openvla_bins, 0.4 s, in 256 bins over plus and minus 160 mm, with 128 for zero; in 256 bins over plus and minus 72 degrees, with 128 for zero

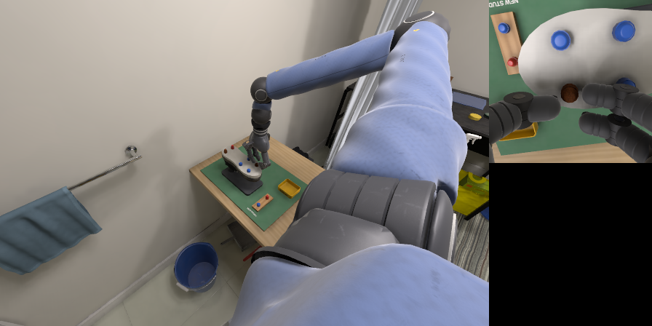R 64 1 972, 0 71 70, -50 -60 62, 18, tips 0 -21 159, 15 19 160, -15 19 160. Base. Head -50 44. Camera 848, 0 -72 -70

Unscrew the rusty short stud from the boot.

128 130 129 128 142 142 30 128 128 128 128 128 128 128 128 128 128 128 128 128 128
